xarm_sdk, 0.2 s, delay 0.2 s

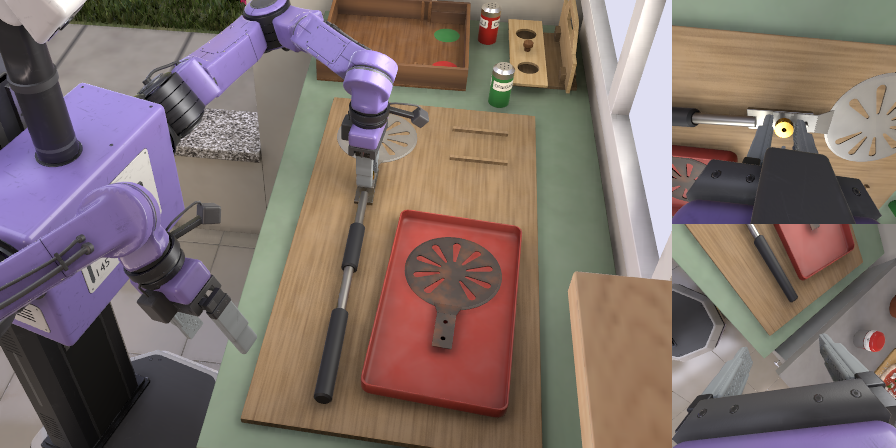R 408 -159 185, 41 11 -90, 90 -16 40, 94. L 405 354 43, 0 0 -100, -15 99 0, 31. Camera 793 -631 969, -30 64 -71, 91 41 -1
right.set_servo_cartesian([407.7, -158.5, 185.3, 156.3, -9.3, 84.3])
right.set_gripper_position(850)
left.set_servo_cartesian([405.2, 353.7, 42.6, -179.8, -0.1, -171.6])
left.set_gripper_position(279)

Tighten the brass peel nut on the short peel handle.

right.set_servo_cartesian([407.8, -158.5, 185.3, 156.3, -9.3, 84.3])
left.set_servo_cartesian([405.1, 353.5, 42.6, -180.3, 0.1, -112.5])
